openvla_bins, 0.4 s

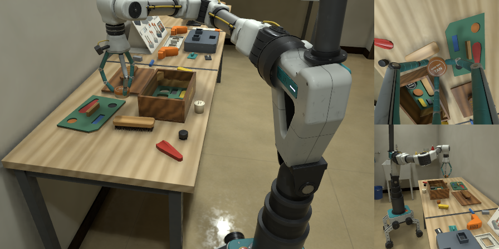R -235 -127 1083, -3 83 56, -47 -50 73, 50, tips 0 -30 199, 27 16 199, -27 16 199. Base. Camera 633, 2 -83 -55

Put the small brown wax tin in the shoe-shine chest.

191 111 161 127 140 136 51 128 128 128 128 128 128 128 128 128 128 128 128
